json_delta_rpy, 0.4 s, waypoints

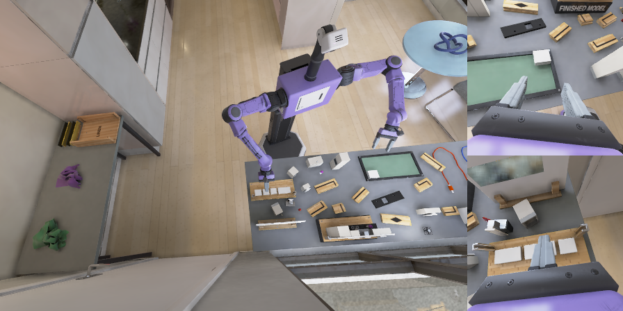R 512 -448 105, 62 -17 -76, -27 -96 0, 0. L 527 325 140, 55 -38 -74, -58 -82 0, 69. Base. Camera 741 -630 1347, -39 5 -92, 33 94 -9

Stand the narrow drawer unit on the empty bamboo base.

{"right": {"position": {"x": 47.9, "y": 6.3, "z": 25.7}, "rotation": {"roll": 0.0, "pitch": 0.0, "yaw": 9.4}, "grip": 0.56}, "left": {"position": {"x": 0.1, "y": 0.0, "z": -0.1}, "rotation": {"roll": -0.2, "pitch": -0.3, "yaw": -0.1}}, "base": {"forward": -0.1, "left": 0.0, "turn_left": 0.0}}
